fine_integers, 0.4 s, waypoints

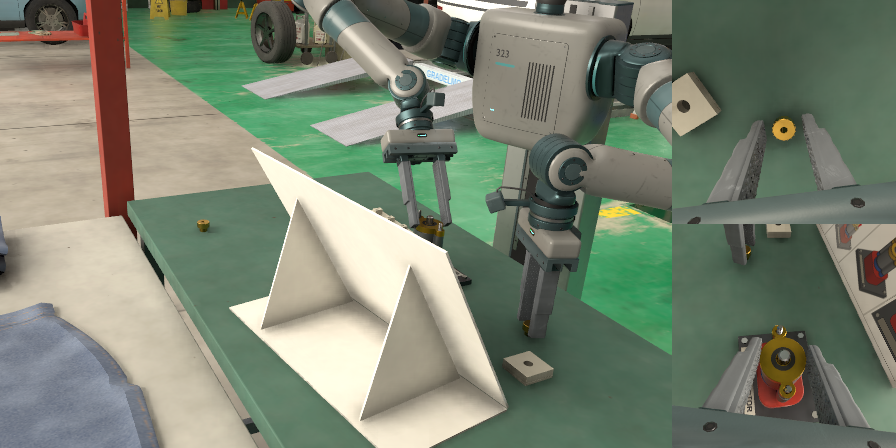R 605 114 108, 36 54 -76, 84 -55 0, 49. L 651 353 25, 0 0 -100, -66 -75 0, 40. Camera 1553 751 564, -68 -62 -39, -69 73 5
60505,11377,10765,-23574,-12717,-8644,4900,65147,35329,2477,29368,-11125,11,4032

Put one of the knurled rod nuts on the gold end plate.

60490,11386,10691,-23581,-12732,-8612,6000,65161,35357,2442,29365,-11125,0,1032
